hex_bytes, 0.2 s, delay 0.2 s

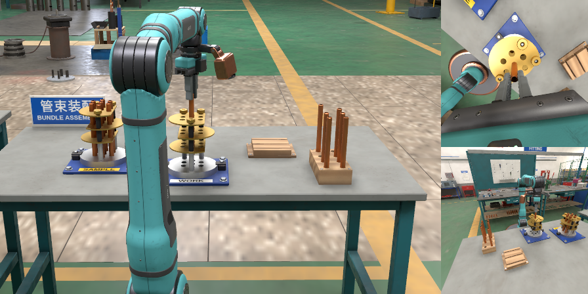R -89 421 1750, 0 100 1, 49 -1 87, 15. Base. Camera 680, 0 32 95, 100 0 0

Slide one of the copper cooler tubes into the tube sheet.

7FE806864800800800FF7800800800
